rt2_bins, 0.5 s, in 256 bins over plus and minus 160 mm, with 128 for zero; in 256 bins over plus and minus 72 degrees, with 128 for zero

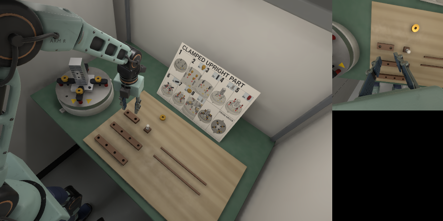R 508 59 134, -1 0 -100, 41 -91 0, 45. Base. Camera 203 -291 821, 48 27 -83, 64 -76 12

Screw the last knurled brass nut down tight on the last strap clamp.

0 199 65 102 128 128 178 172 128 128 128
